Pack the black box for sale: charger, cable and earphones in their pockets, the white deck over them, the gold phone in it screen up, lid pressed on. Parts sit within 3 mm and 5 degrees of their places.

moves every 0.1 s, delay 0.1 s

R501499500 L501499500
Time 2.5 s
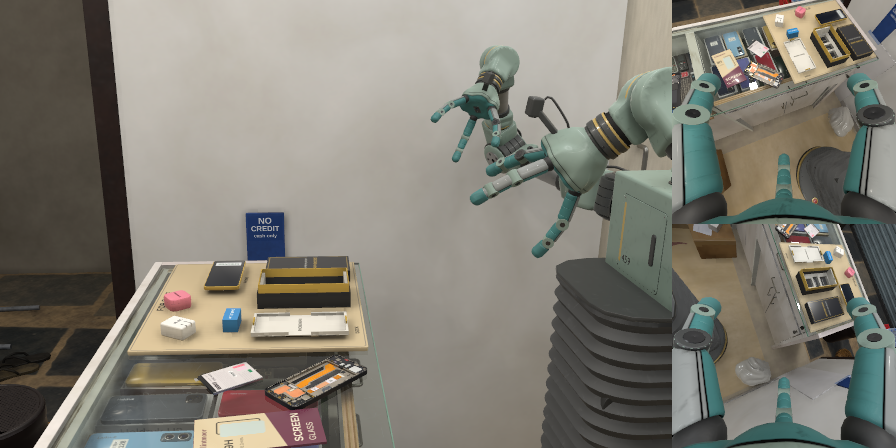C516 R573562630456568441422504563142t500418647i571541647m429541647e616582696 L562561483430565530498457590142t500582647i571459647m429459647e635573427

R501497500 L501497500
R501493500e499494499 L501493500e499494501
R501486500e499487499 L501486500e499487501
R502478500e498480499 L502478500e498480501
R502471500e498473499 L502471500e497474501
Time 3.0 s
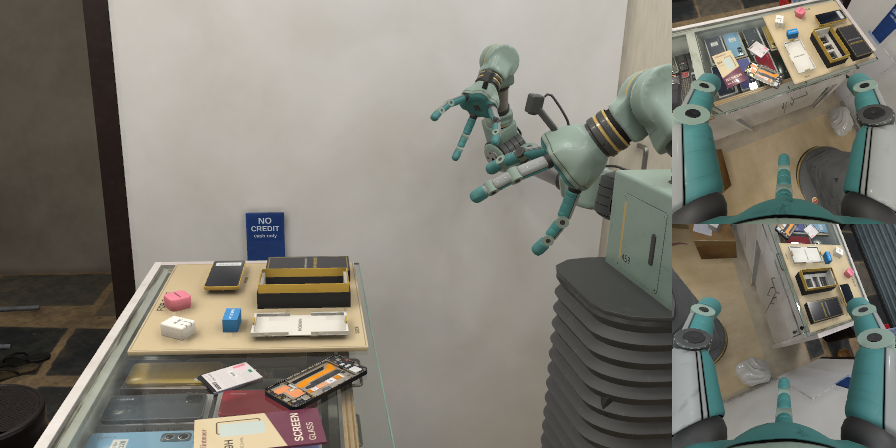C516 R573560630456568441422504563142t500418647i571541647m429541647e616578696 L562559483430565530498457590142t500582647i571459647m429459647e635570428

R502466500e498469498 L502466500e497469501
R501466500e498468499 L501466500e498468501
R501466500e498468499 L501466500e498468501
R501468500e499469499 L501468500e499469501
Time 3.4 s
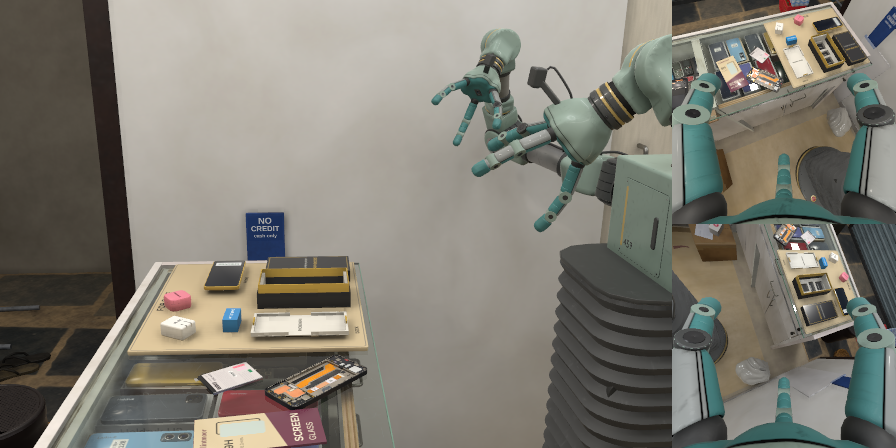C516 R573550630456568441422504563142t500418647i571541647m429541647e615568695 L562549483430565530498457590142t500582647i571459647m429459647e634560428

R501470500e499472499 L501470500e499472501
R501474500e499476500 L501474500e499475500
R501472500e499474500 L502472500e499474500
R501471500e499473500 L502471500e499473500
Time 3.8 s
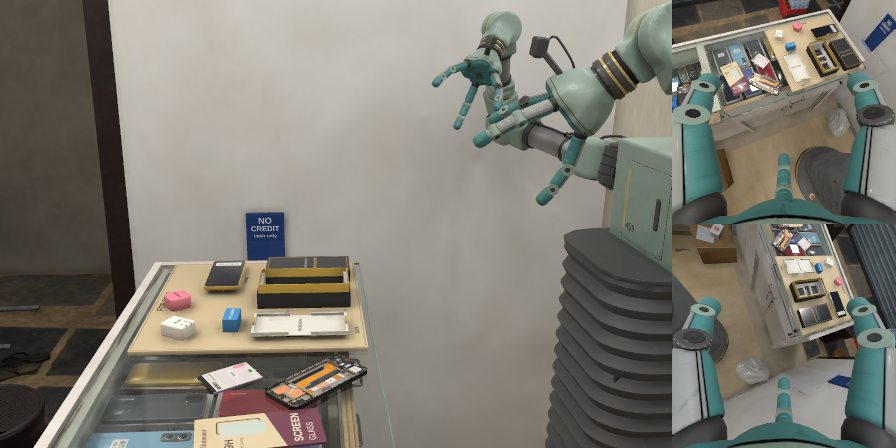C516 R573541630456568441422504563142t500418647i571541647m429541647e615560695 L562540483430565530498457590142t500582647i571459647m429459647e634551428

R502470500e499472500 L502470500e499472500
R502470500e499472500 L501470500e499472500
R502470500e500472500 L501470500e499471500
R501470500e500471500 L501470500e499471500
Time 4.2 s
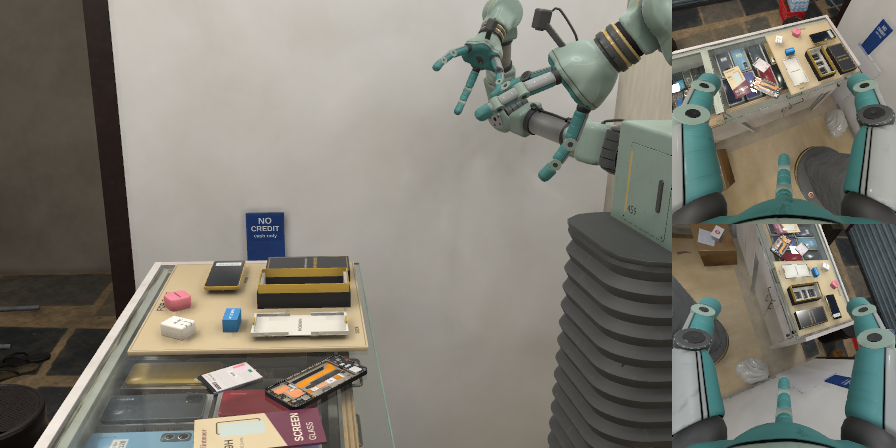C516 R573531630456568441422504563142t500418647i571541647m429541647e615551695 L562531483430565530498457590142t500582647i571459647m429459647e634542428

R501470500e499471500 L501470500e499471500
R501472500e500472500 L502471500e500472499
R502476500e501476501 L502476500e501475499
R502483500e501484501 L502483500e500483499
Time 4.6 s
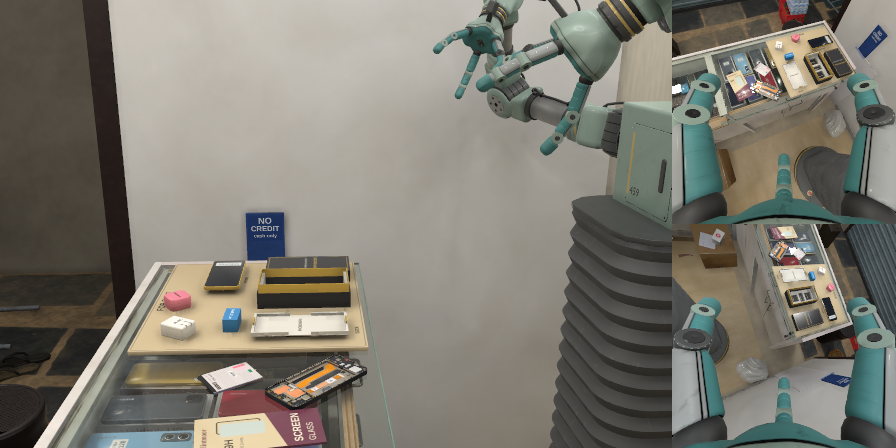C516 R573522630456568441422504563142t500418647i571541647m429541647e616542696 L562522483430565530498457590142t500582647i571459647m429459647e635533428

L501491500
L501496500
hold
hold
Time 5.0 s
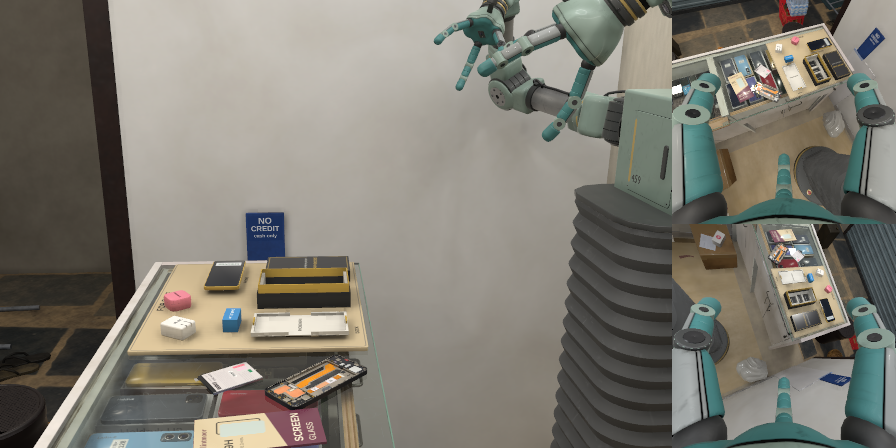C516 R573520630456568441422504563142t500418647i571541647m429541647e616540696 L562519483430565530498457590142t500582647i571459647m429459647e635531427

hold
hold
B502500502
B507501509
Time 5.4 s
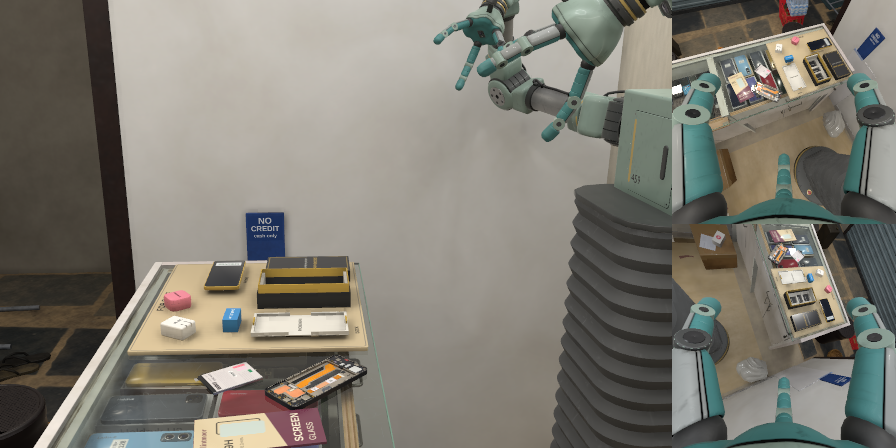C516 R573520629456568441422504563142t500418647i571541647m429541647e615539696 L562519482430565529498457590142t500582647i571459647m429459647e635531427

B516502521
B525504533
B533505543
B539507552
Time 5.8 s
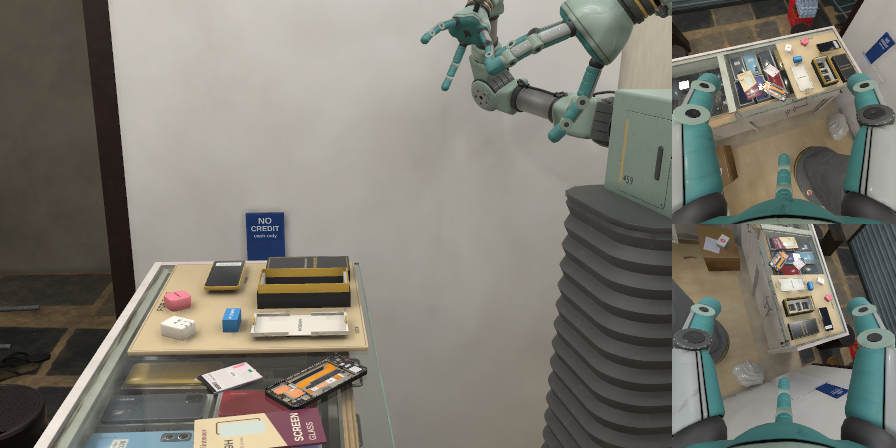C516 R558519618461568437417504555142t500418647i571541647m429541647e594540687 L561519471427565523490457590142t500582647i571459647m429459647e637531422

B545508559
B549509565
B552510568
B553510570
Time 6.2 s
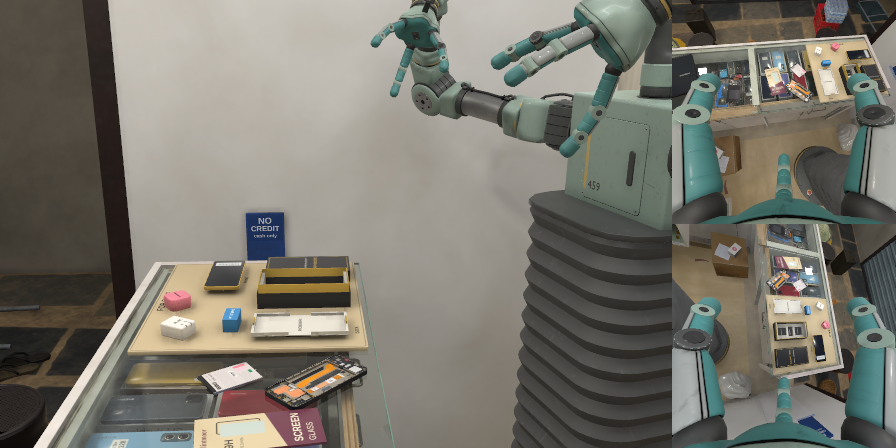C516 R529520589474568431408504539142t500418647i571541647m429541647e552539664 L560519445424565509473457586142t500582647i571459647m429459647e645531411

B552510569
B550509567
B546509562
B541508555
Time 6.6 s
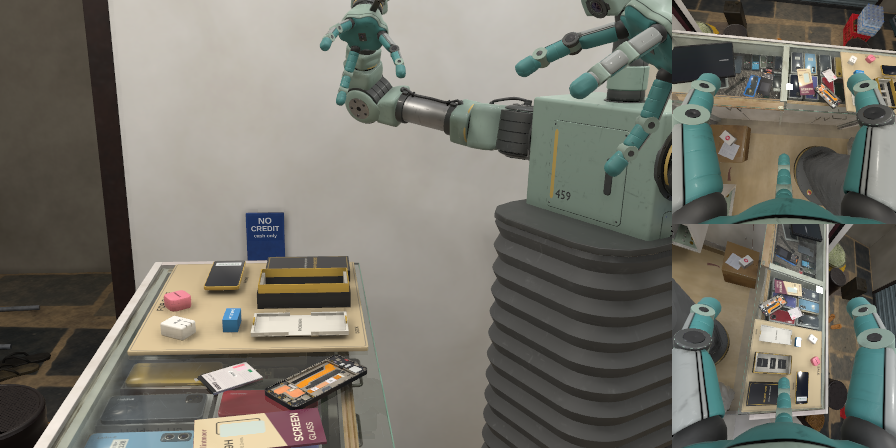C516 R506520552489568428402504519142t500418647i571541647m429541647e514539631 L564519417424565494456457579142t500582647i571459647m429459647e655531402

R504498501 B535506546
B528504537
B520503527
B511502515
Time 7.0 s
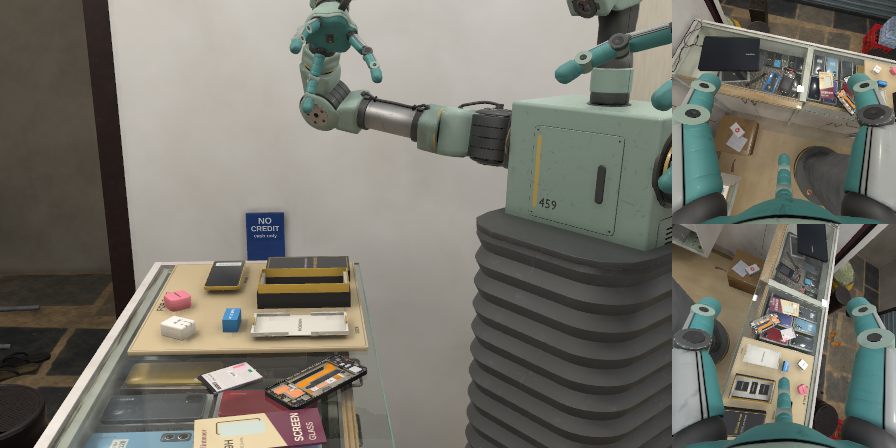C516 R497520529497568427400504508142t500418647i571541647m429541647e495539609 L571519402425565485448457573142t500582647i571459647m429459647e662531398

hold
hold
hold
hold
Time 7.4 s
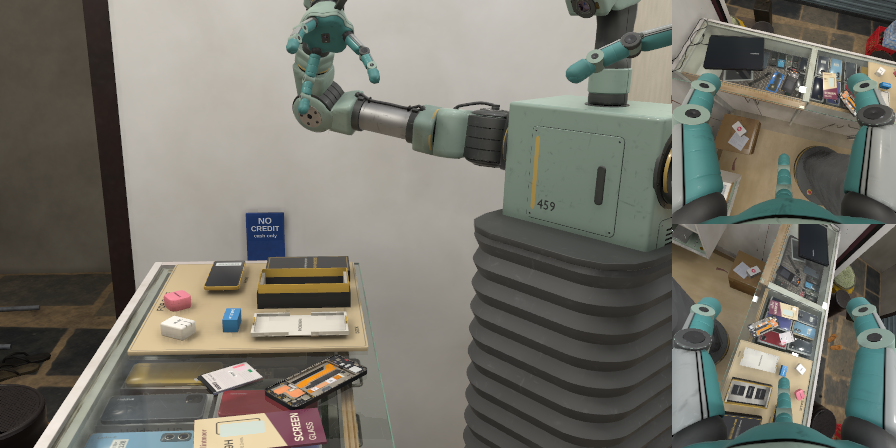C516 R497519529497568427400504507142t500418647i571541647m429541647e494539607 L572518402425564484447457573142t500582647i571459647m429459647e663531397

hold
hold
hold
hold
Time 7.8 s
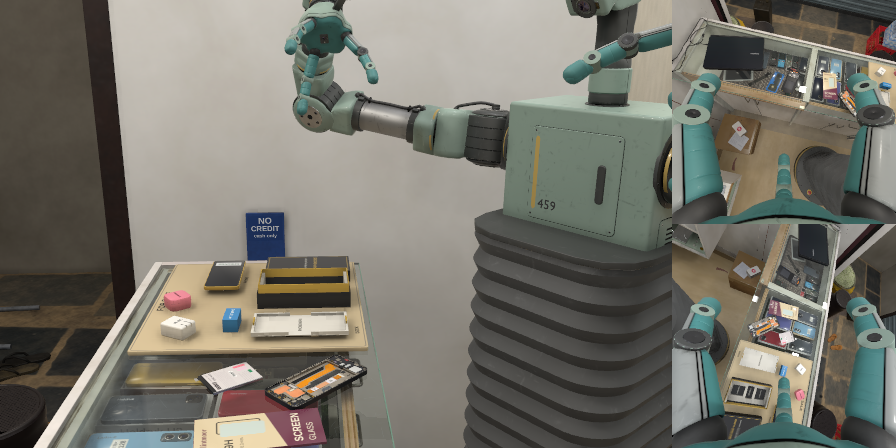C516 R496520528498568427400504507142t500418647i571541647m429541647e494540607 L571519401426565484447457573142t500582647i571459647m429459647e662531397

hold
hold
hold
hold
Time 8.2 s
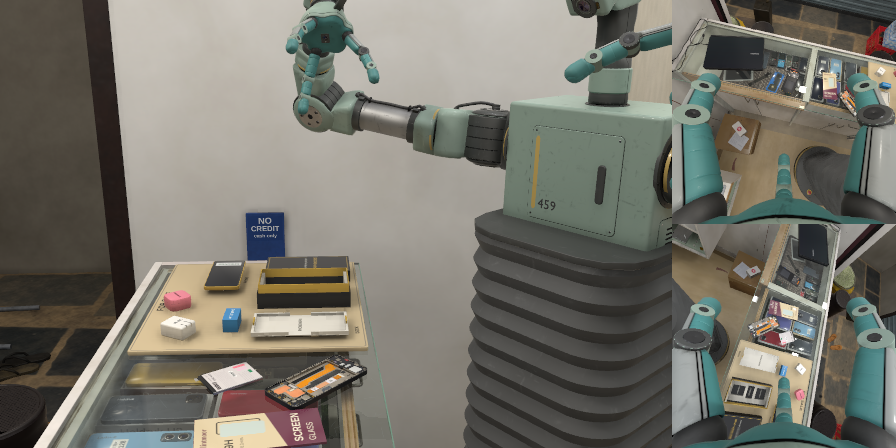C516 R496520528497568427400504507142t500418647i571541647m429541647e494539607 L571519401425565484447457573142t500582647i571459647m429459647e662531397

hold
Rt500504500i505503497m503499499
Rt500501499i517510489m508495502
Rt500502500i519511488m521488506
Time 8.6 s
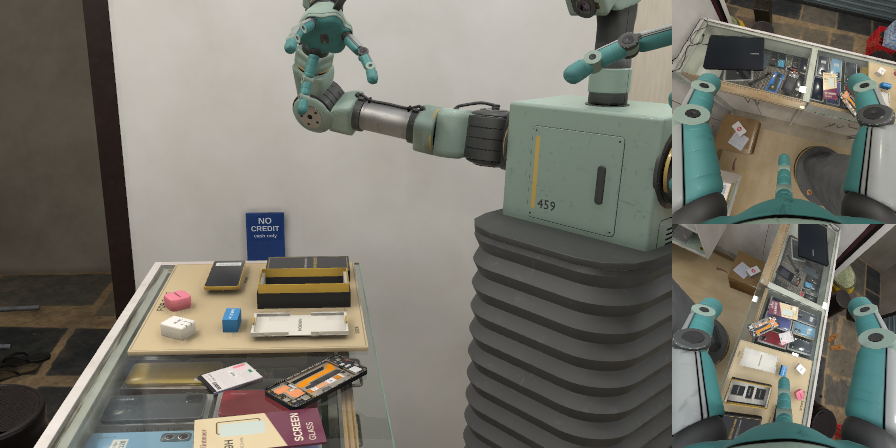C516 R496520528498568427400504507142t500421647i576544644m433539647e494539607 L571519401425565484447457573142t500582647i571459647m429459647e662531397

Rt500504500i518511486m521488504
Rt500505501i513508488m521488503
Rt500505500m521488500
Rt500505500m518489500
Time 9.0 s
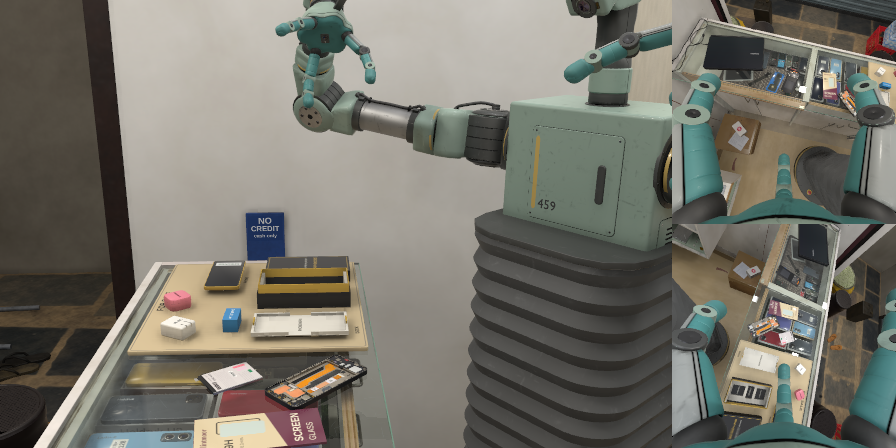C516 R496520528497568427400504507140t500425647i596556629m458524652e494539607 L571519401425565484447457573142t500582647i571459647m429459647e662531397

Rt500505500m517490499
Rt500506500i501500499m515491499
Rt500507500m515491498
Rt500507500m515492497
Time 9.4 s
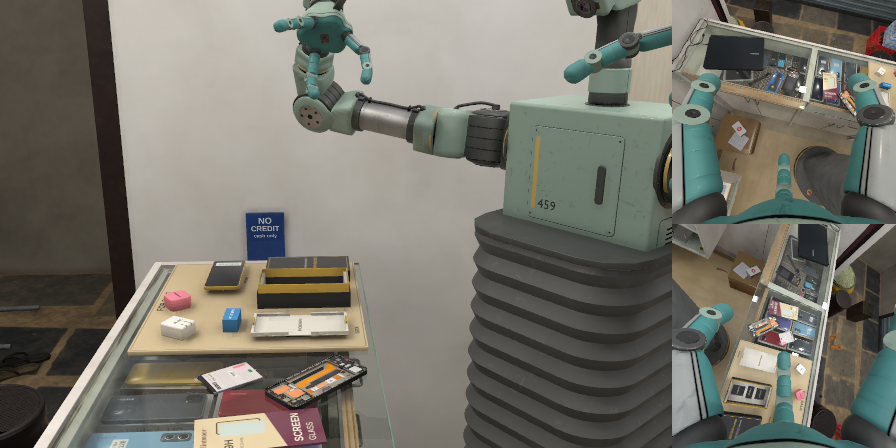C516 R496520528497568427400504507121t500433647i597556627m478513651e494539607 L571519401425565484447457573142t500582647i571459647m429459647e662531397

Rt500507499m515492496
Rt500504500m511494497
Rt500501500
Rt500499500
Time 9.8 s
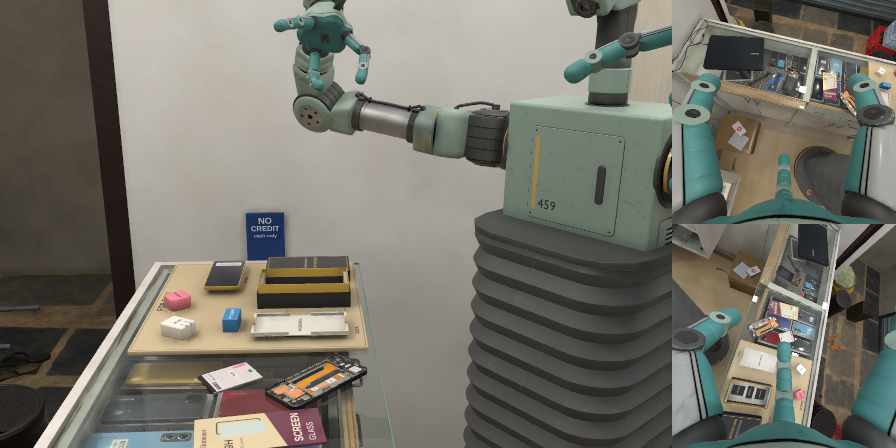C516 R496520528497568427400504507106t500439647i598556627m492505647e494539607 L571519401425565484447457573142t500582647i571459647m429459647e662531397

hold
R502498501
R503498502
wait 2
R501498501
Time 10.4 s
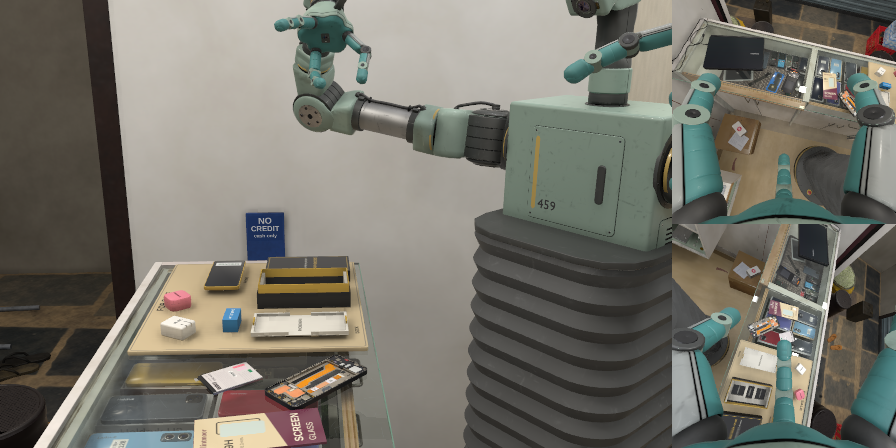C516 R497519528497568427400504507106t500439647i598556627m493504647e494539607 L571519401425565484447457573142t500582647i571459647m429459647e662531397

hold
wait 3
R499501499500502499500
R494505497501506496500
R487511495502511493500
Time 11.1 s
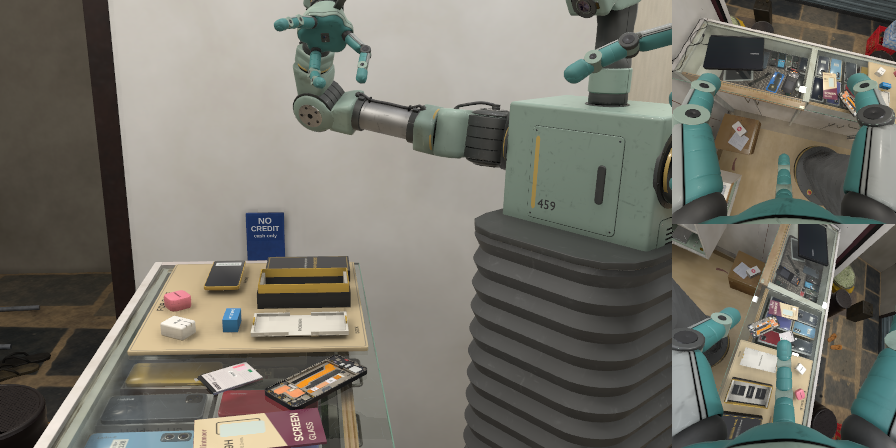C516 R496520528497568427401505509106t500439647i598556627m493504647e494539607 L571519401425565484447457573142t500582647i571459647m429459647e662531397

R479516492502516489500
R472523490503522486500
R466529489503527483500e498510498
R461537489504532481500e499510500
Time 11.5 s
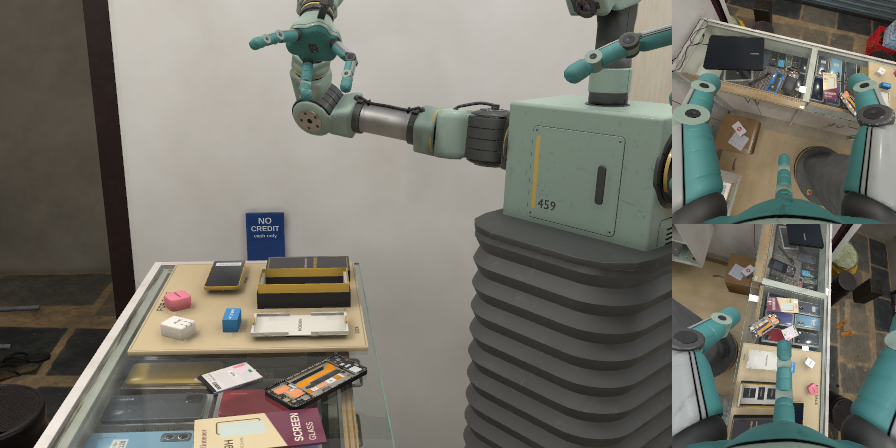C516 R488527525492571430406518530106t500439647i598556627m493504647e493542606 L571519401425565484447457573142t500582647i571459647m429459647e662531397

R457544490504536480500e499511500
R454551491504539479500e499513500
R452556494504542480500e498515498
R451562498504545481500e498515497
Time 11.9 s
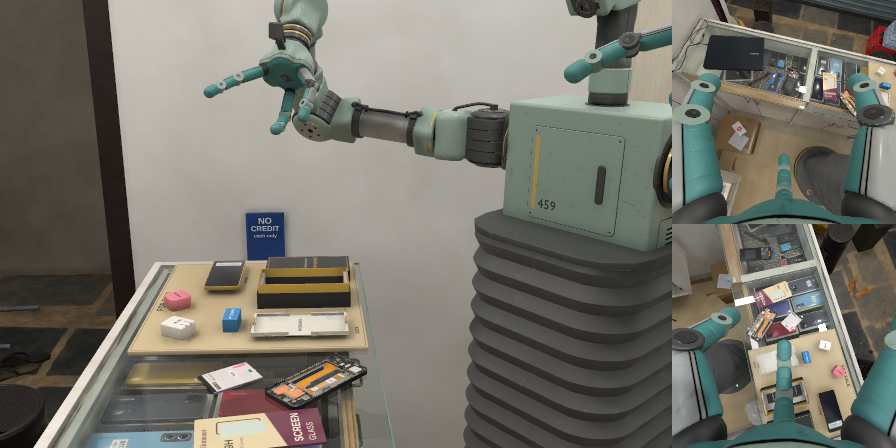C516 R473542522482578440432535565106t500439647i598556627m493504647e493546607 L571519401425565484447457573142t500582647i571459647m429459647e662531397

R452566502504546482500e499517499
R455569506504547484500e499517499
R458570510503546486500e499516498
R462570514503545489500e500516500
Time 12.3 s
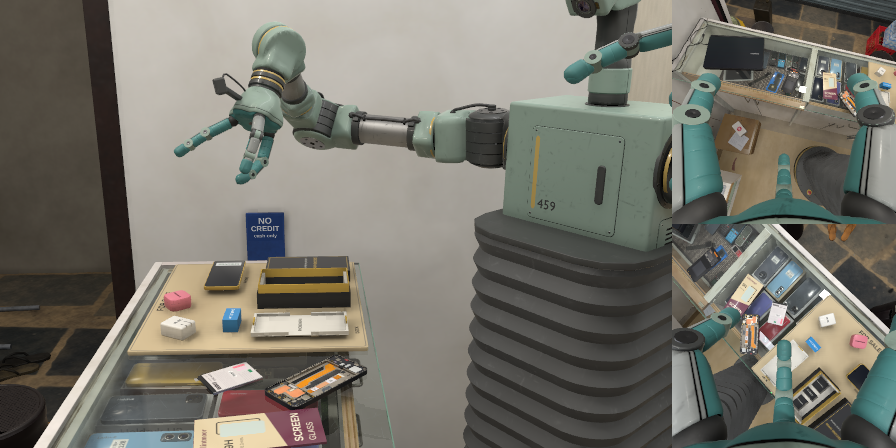C516 R457564523471585456479540589106t500439647i598556627m493504647e493551607 L571519401425565484447457573142t500582647i571459647m429459647e662531397

R466568517502543492500e500515499
R471564519502540494500e501516501
R476559520502536496500e500516498
R480554520502532498500e500514498
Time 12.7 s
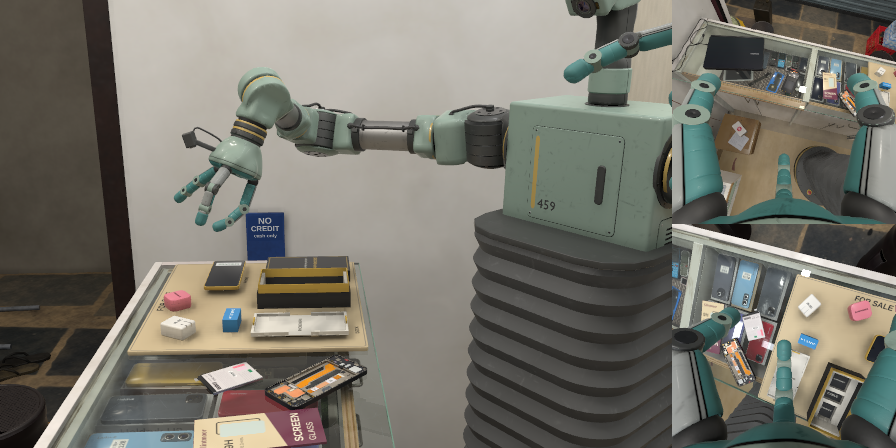C516 R447585529462589473523537590106t500439647i598556627m493504647e493556607 L571519401425565484447457573142t500582647i571459647m429459647e662531397

R484547519501528500500e501513500
R488540518501523501500e501511500
R491531515500519501500e501507501
R494523512500514501500
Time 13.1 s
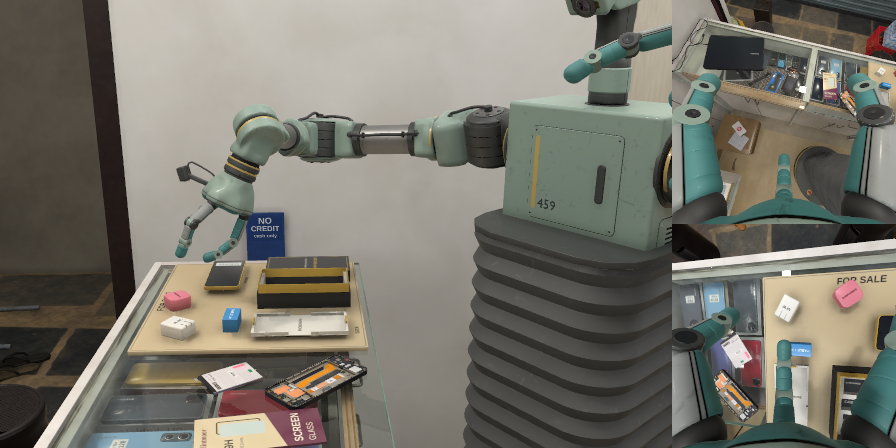C516 R442599535457589486547536581106t500439647i598556627m493504647e494559608 L571519401425565484447457573142t500582647i571459647m429459647e662531397

R497514508500509501500
R499507505
hold
hold
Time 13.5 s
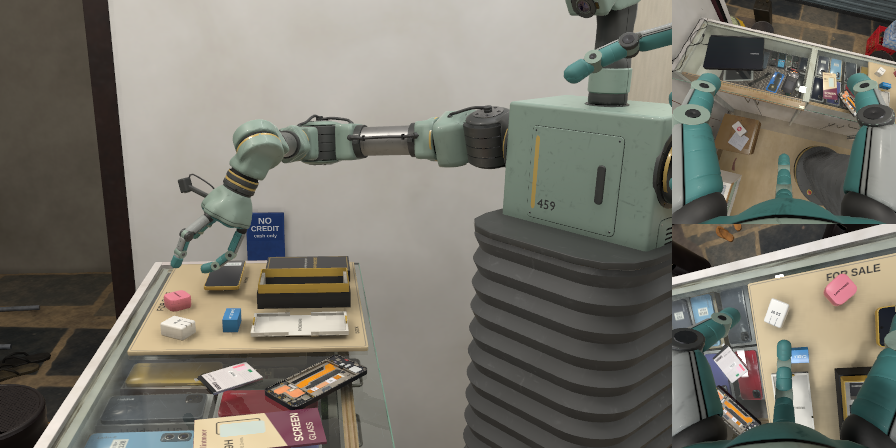C516 R441603537455589489553536577106t500439647i598556627m493504647e494560608 L571519401425565484447457573142t500582647i571459647m429459647e662531397

hold
hold
R497499500501500497500
R494500499502500494500
R491502498502500489500
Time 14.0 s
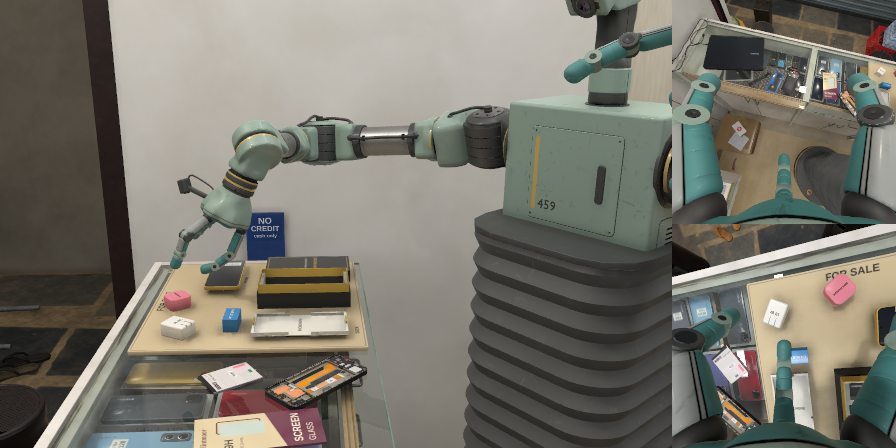C516 R440603537457590490554534577106t500439647i598556627m493504647e493560607 L571519401425565484447457573142t500582647i571459647m429459647e662531397

R491505497503500486500
R491508497504501483500
R492512498504501481500
R492515498505501480500
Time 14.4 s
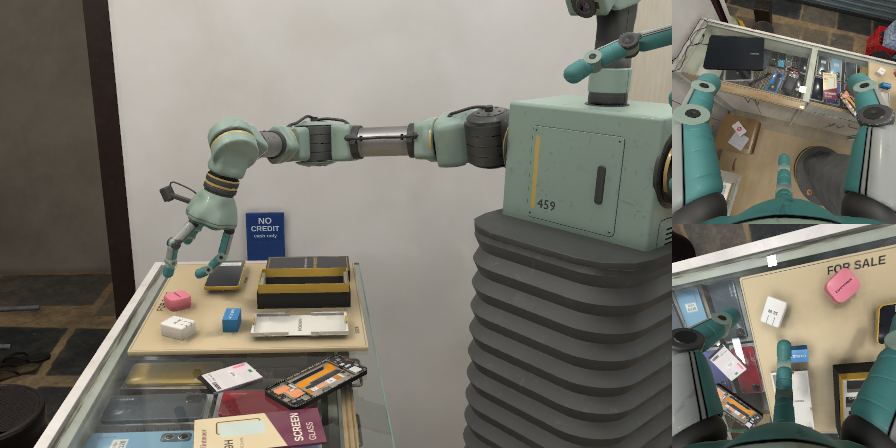C516 R437606536473596494559521578106t500439647i598556627m493504647e490559599 L571519401425565484447457573142t500582647i571459647m429459647e662531397

R492521498505500480500
R492527498504500482500
R492532498503500485500
R493531499502500489500
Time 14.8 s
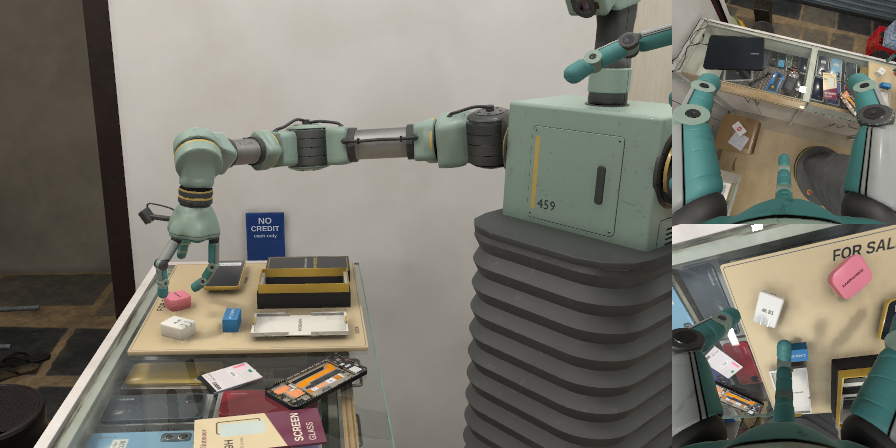C516 R435614535494600498562505578106t500439647i598556627m493504647e487560588 L571519401425565484447457573142t500582647i571459647m429459647e662531397

R495526499502500493500
R497516500
hold
hold
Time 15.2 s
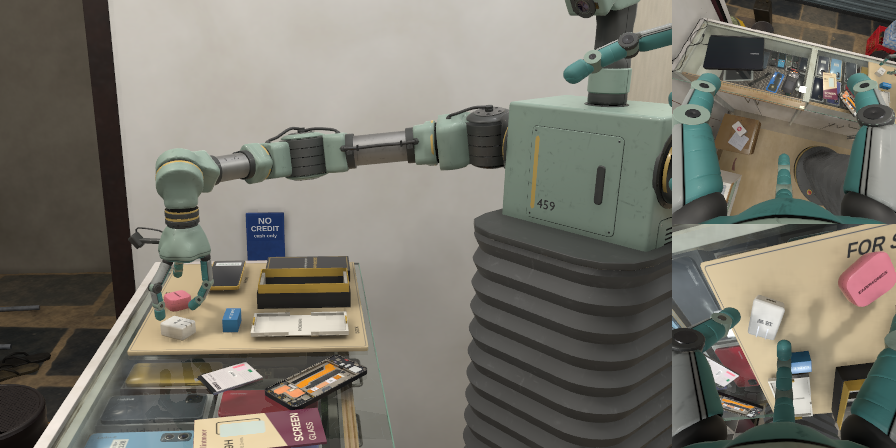C516 R433621535500600500562500578106t500439647i598556627m493504647e486562582 L571519401425565484447457573142t500582647i571459647m429459647e663531397

hold
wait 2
R501507500
R501514500500501499500
R501518500
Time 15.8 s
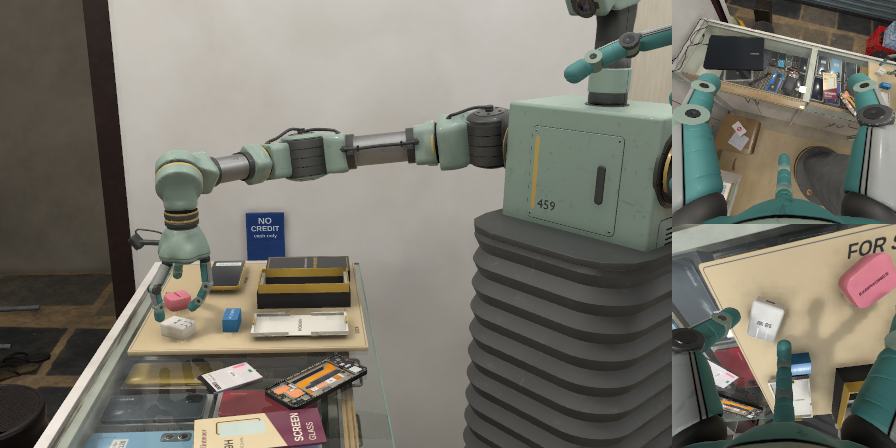C516 R433623535500600500562500578106t500439647i598556627m493504647e486563582 L571519401425565484447457573142t500582647i571459647m429459647e663531397

R501517500
R502511500
hold
hold
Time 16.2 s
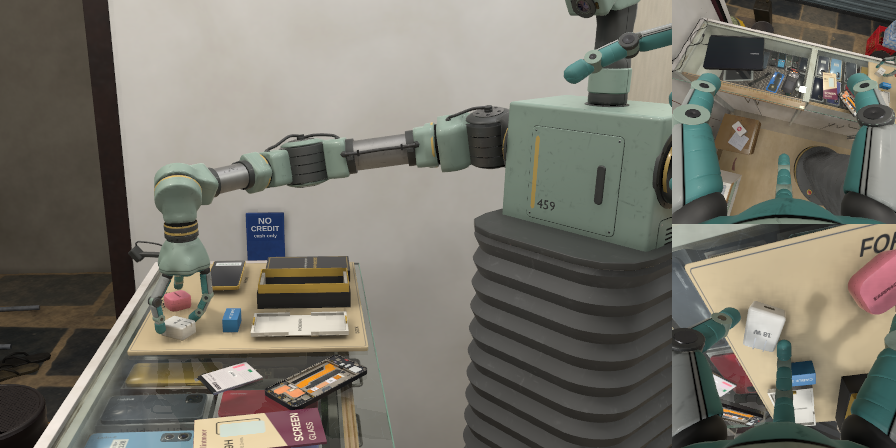C516 R433628534501600500563499578106t500439647i598556627m493504647e487565581 L571519401425565484447457573142t500582647i571459647m429459647e663531397

hold
R501499501
hold
Rt500506501
R501499501
Rt500506501
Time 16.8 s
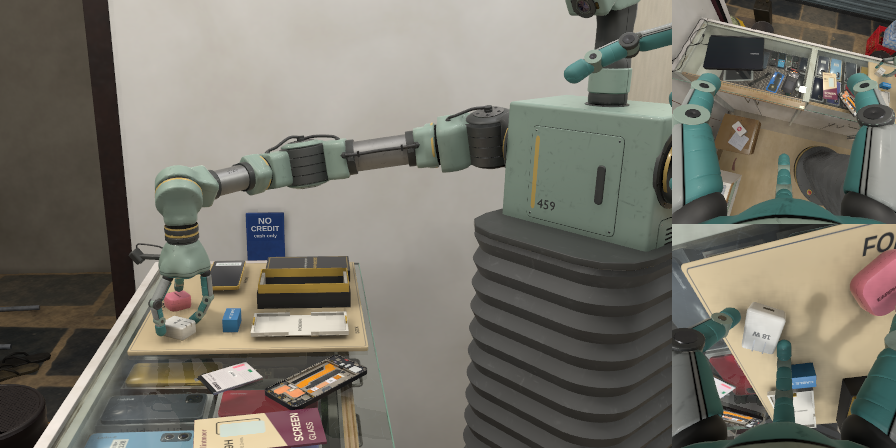C516 R433628534501600500563499578103t500442647i598556627m493504647e487565581 L571519401425565484447457573142t500582647i571459647m429459647e663531397

Rt500506500
Rt500506500
Rt500506500
Rt500506500
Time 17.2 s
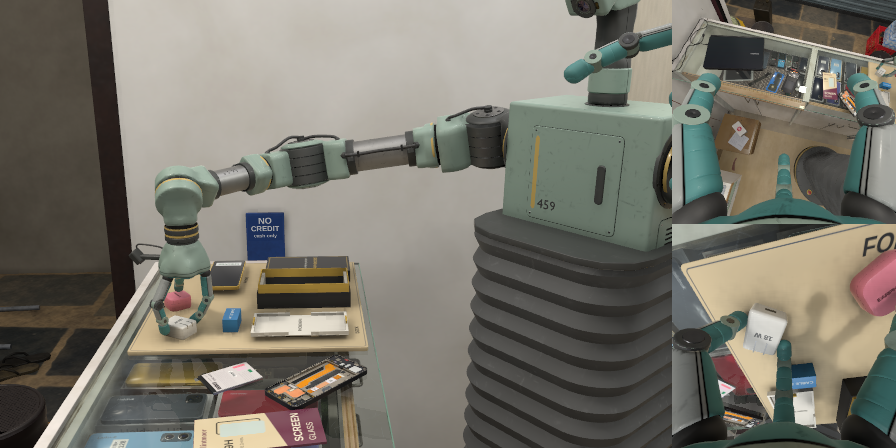C516 R433628535501600500563499578099t500448648i598556627m493505647e487565581 L571519401425565484447457573142t500582647i571459647m429459647e663531397

Rt500506500m499499499
Rt500506500m499498499
Rt500506500m499496499
Rt500506500m501495499
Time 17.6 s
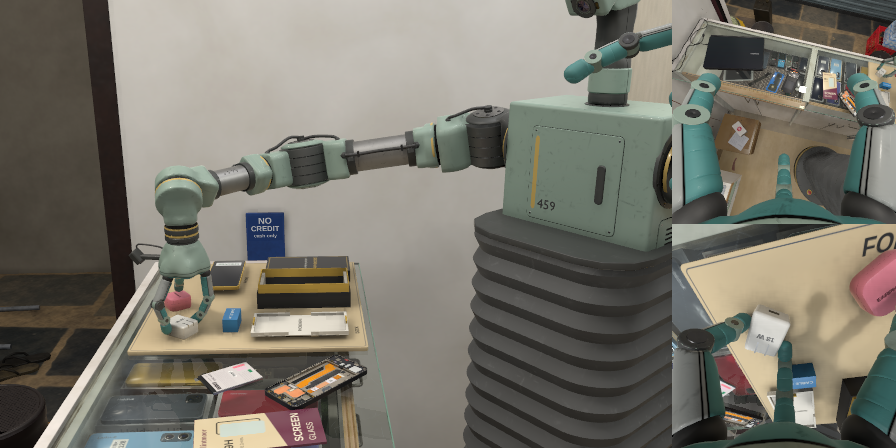C516 R433628535501600500563499578098t500452648i598556627m492506647e487565581 L571519401425565484447457573142t500582647i571459647m429459647e663531397

Rt500506500
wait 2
R501495501
R502489501500501500500
R504481502500509500500
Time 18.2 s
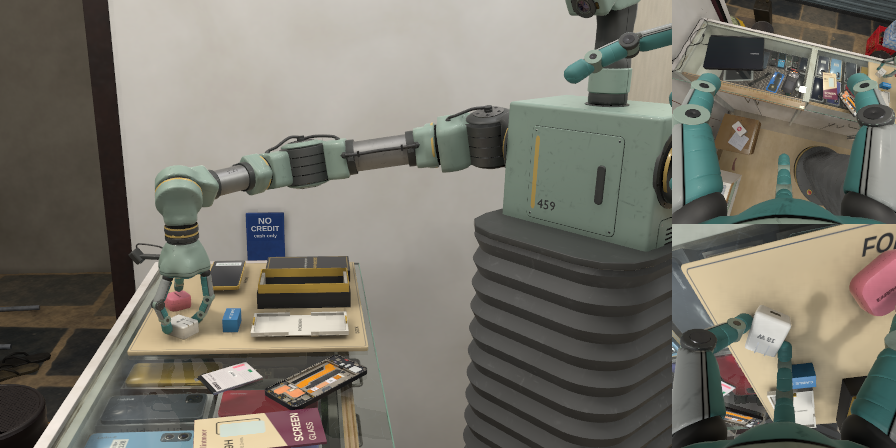C516 R433628535501600500563499578098t500453648i598556627m491506648e487565581 L571519401425565484447457573142t500582647i571459647m429459647e663531397

R508474504499518500500
R515471507499529499500
R522471510499537499500
R527476513499542498500
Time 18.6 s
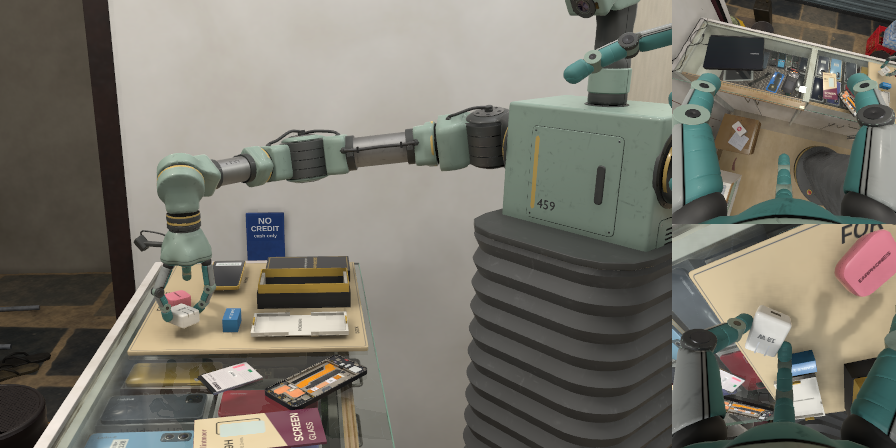C516 R436621536502600499577499563098t500453648i598556627m491506648e487562586 L571519401425565484447457573142t500582647i571459647m429459647e663531397

R530481514499544498500
R531485515499545497500
R531488515499545497500
R531490515500546497500
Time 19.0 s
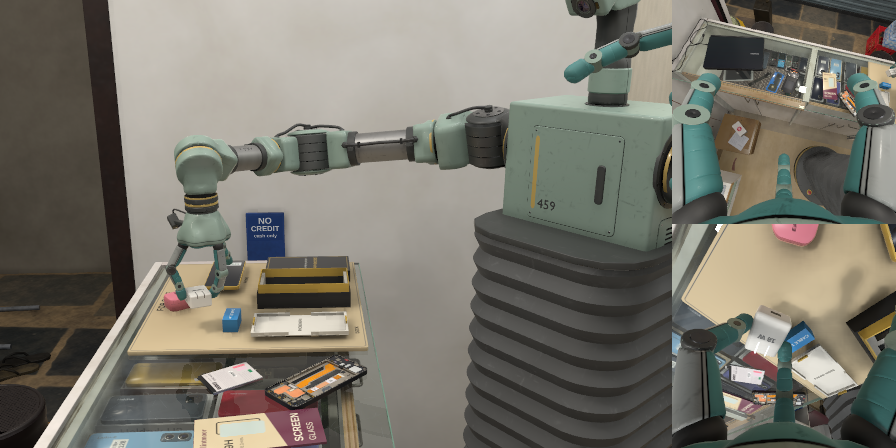C516 R445615540503600497598498521098t500453648i598556627m491506648e490562596 L571519401425565484447457573142t500582647i571459647m429459647e663531397

R531492515500546497500e510510524
R532493515500546496500
R532494516500545496500
R533495516500545496500
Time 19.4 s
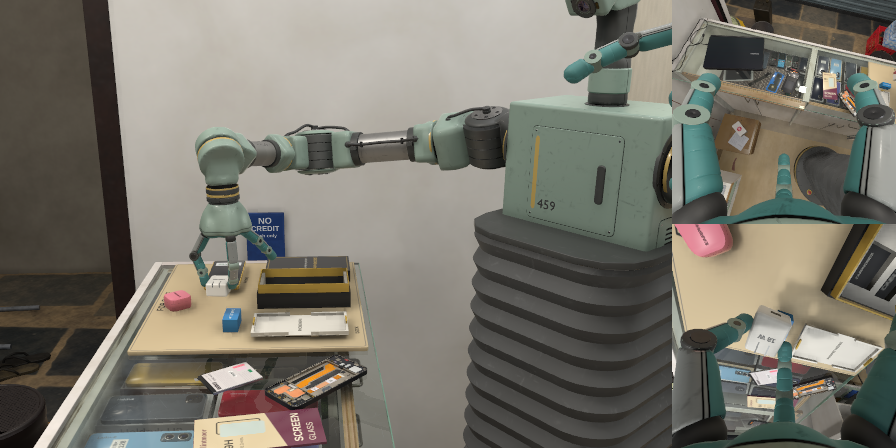C516 R454613544505600496596494472098t500453648i598556627m491506648e493565605 L571519401425565484447457573142t500582647i571459647m429459647e662531397

R535495517501545496500
R537496518501545495500
R539497519501545495500
R543498520501545495500
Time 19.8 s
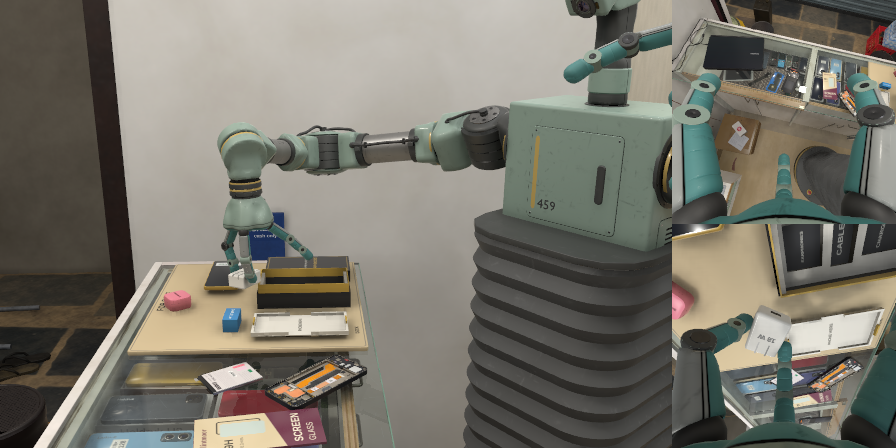C516 R465612550506600494571491430098t500453648i598556627m491506648e498566614 L571519401425565484447457573142t500582647i571459647m429459647e662531397

R547498522501545495500
R553499525502545495500
R558500528502543494500
R557501527502537495500
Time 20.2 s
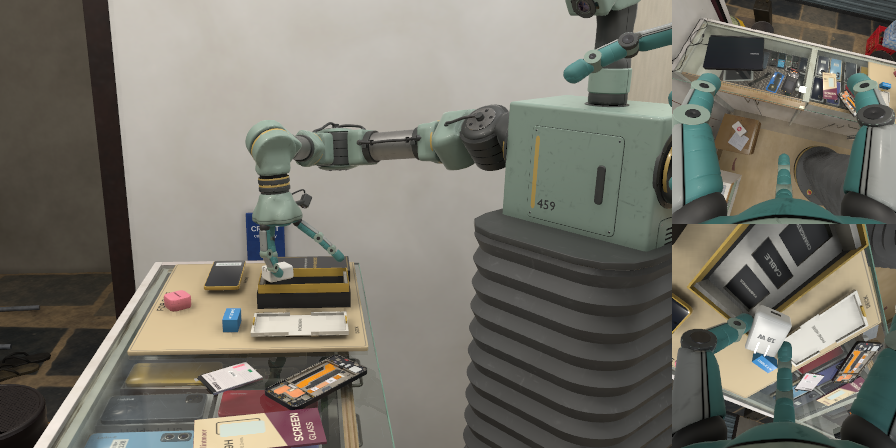C516 R479612557508599492530490405098t500453648i598556627m491506648e506564627 L571519401425565484447457573142t500582647i571459647m429459647e662531397

R552501524501530496500
R542501518501522496500
R531500513500516497500
R519500508
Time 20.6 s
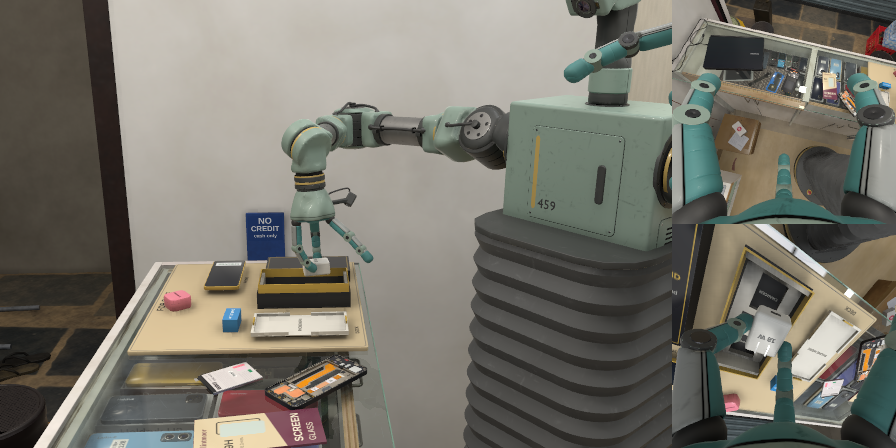C516 R495613564509599491498491400098t500453648i598556627m491506648e514551636 L571519402425565484447457573142t500582647i571459647m429459647e662531397

hold
hold
hold
hold
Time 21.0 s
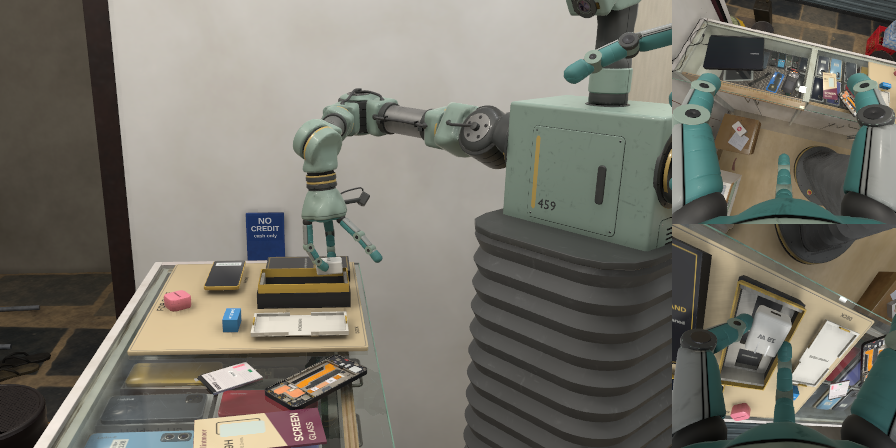C516 R498613565510599490492491401098t500453648i598556627m491506648e515548638 L571519401425565484447457573142t500582647i571459647m429459647e662531397

hold
R500504502499500500500
R499509504
R499515504
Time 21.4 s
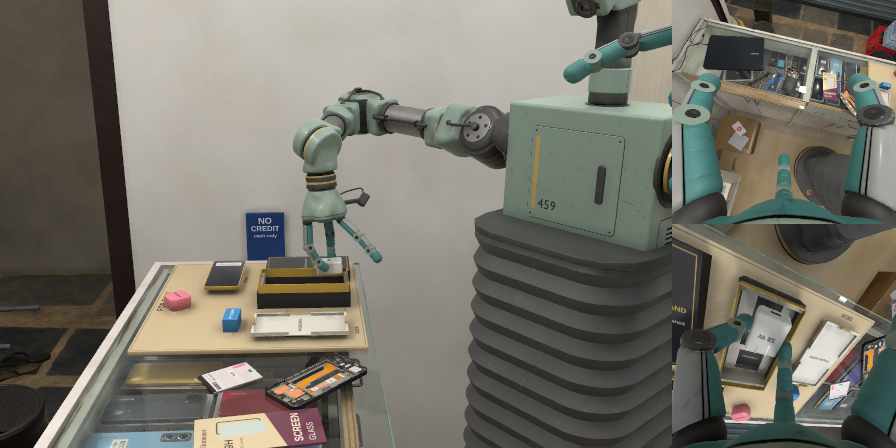C516 R498614566510599489492490401098t500453648i598556627m491506648e516547638 L571519401425565484447457573142t500582647i571459647m429459647e662531397

R500519503499500500500
R501520501
R502520501
R502515501
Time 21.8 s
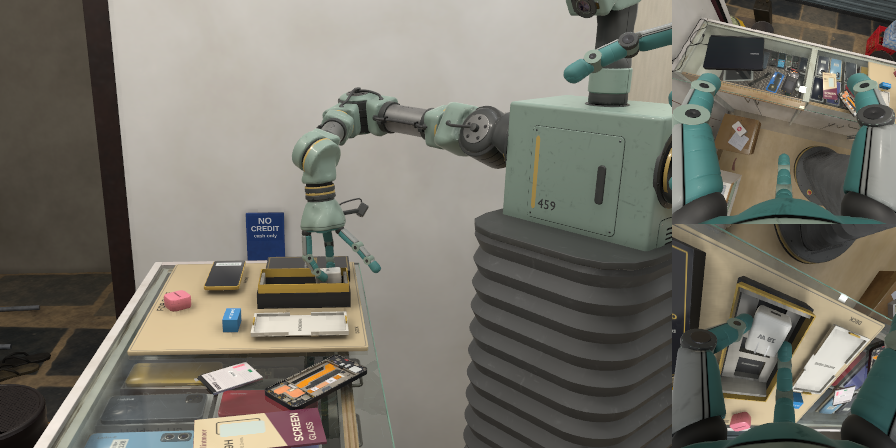C516 R497620566510599489492489401098t500453648i598556627m491506648e515548638 L571519401425565484447457573142t500582647i571459647m429459647e662531397

R501511501
R501507501
R500504501
hold
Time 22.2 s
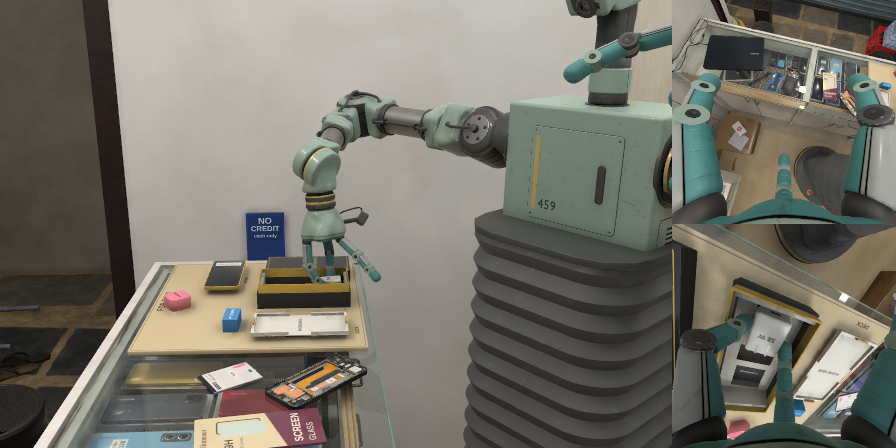C516 R497624566510599489492489401098t500453648i598556627m491506648e515549638 L571519401425565484447457573142t500582647i571459647m429459647e662531397

R499501502501500501500
R500502501504500503500
R502504500506500506500
R503504498507502507500
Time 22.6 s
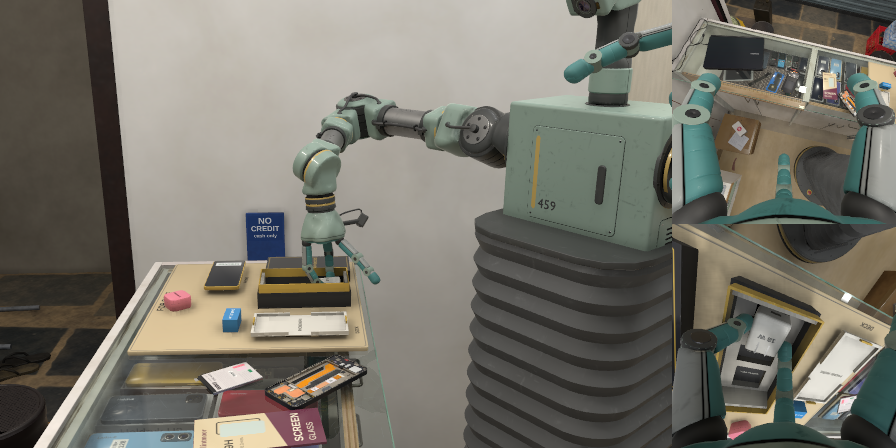C516 R497625566507599492492492401098t500453648i598556627m491506648e514551637 L571519401425565484447457573142t500582647i571459647m429459647e662531397

R502504498506506507500
R501502498505511505500
R500501499503514503500
R500500500501512501500
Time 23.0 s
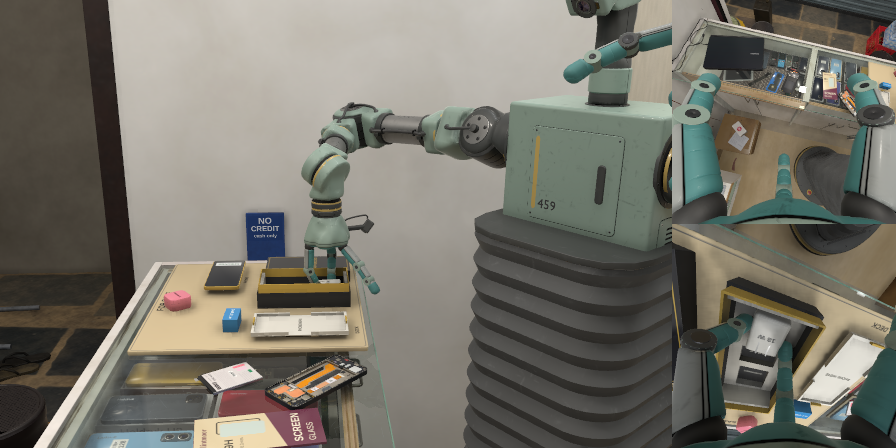C516 R497626566501600497483498401098t500453648i598556627m492507648e513556635 L571519401425565484447457573142t500582647i571459647m429459647e662531397

R500499501500508500500
hold
R501499501
hold
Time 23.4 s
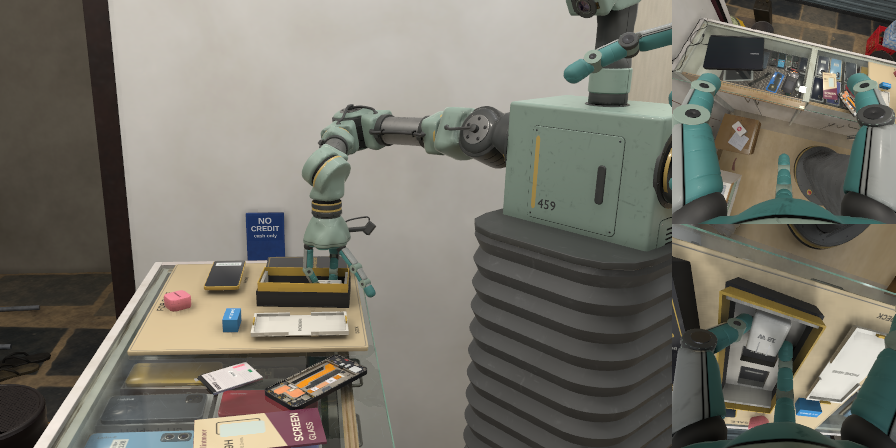C516 R497626566501600497477498403097t500453648i598556627m492507647e513556635 L571519401425565484447457573142t500582647i571459647m429459647e662531397

hold
Rt500493500m501496499
Rm502495498
Rt500493500m503494498
Rt500493500
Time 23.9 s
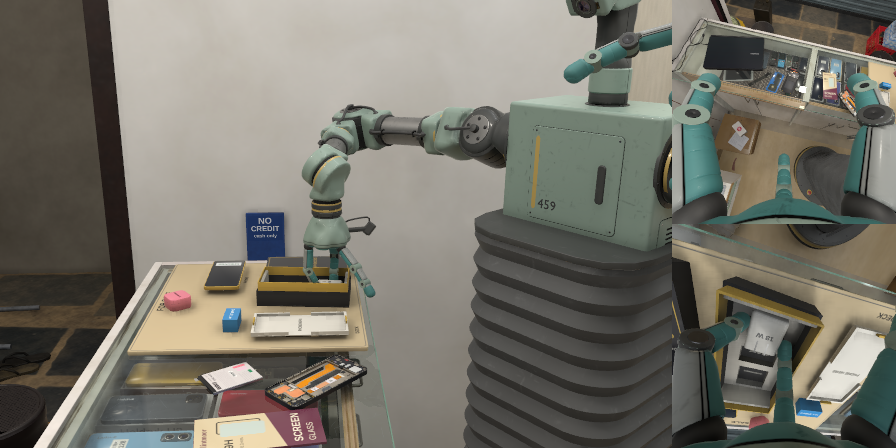C516 R497626566501600497477498403100t500447648i598556627m493504646e513556635 L571519401425565484447457573142t500582647i571459647m429459647e662531397

Rt500494500m501497499
Rt500496499m499500500
Rt500501500m498502501
Rt500502500m499503501
